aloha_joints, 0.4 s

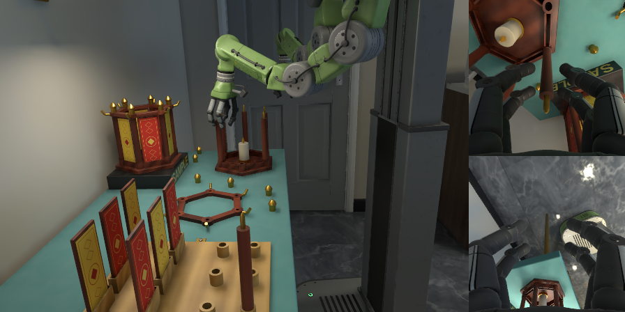R joints 81 -13 71 53 124 142 -111, 152 -616 191, 0 0 -100, -90 43 0, 51, tips 18 -33 147, 18 33 147, -18 32 146, -18 -32 146. L joints -45 11 35 67 133 129 51, 451 -169 178, 14 -11 -98, 61 79 0, 30, tips 18 23 147, 18 -23 147, -18 -24 147, -18 24 147. Torso joints 817. Base. Camera 422 1071 455, 0 -95 -31, -100 2 -6
[-0.787, 0.198, 0.606, 1.172, 2.314, 2.248, 0.891, 0.24, 0.018, 0.023, 0.147, 0.018, -0.023, 0.147, -0.018, -0.024, 0.147, -0.018, 0.024, 0.147, 1.405, -0.231, 1.237, 0.921, 2.171, 2.487, -1.931, 0.40, 0.018, -0.033, 0.147, 0.018, 0.033, 0.147, -0.018, 0.032, 0.146, -0.018, -0.032, 0.146, 0.817, 0.000, 0.000, 0.000]

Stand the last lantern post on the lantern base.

[-0.764, 0.143, 0.801, 1.168, 2.140, 2.496, 0.708, 0.24, 0.018, 0.023, 0.147, 0.018, -0.023, 0.147, -0.018, -0.024, 0.147, -0.018, 0.023, 0.147, 1.405, -0.233, 1.238, 0.922, 2.171, 2.488, -1.931, 0.40, 0.018, -0.034, 0.147, 0.018, 0.033, 0.147, -0.018, 0.032, 0.146, -0.018, -0.033, 0.146, 0.817, 0.000, 0.000, 0.000]
